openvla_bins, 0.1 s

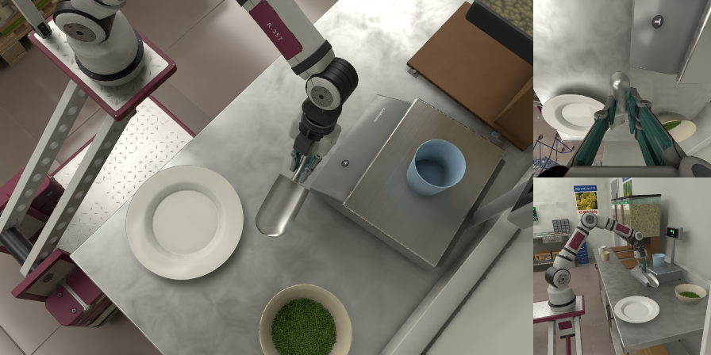R 72 -21 1013, -15 55 82, 81 55 -22, 17. Camera 1115, 0 -31 -95

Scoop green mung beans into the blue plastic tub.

123 142 116 133 126 106 0
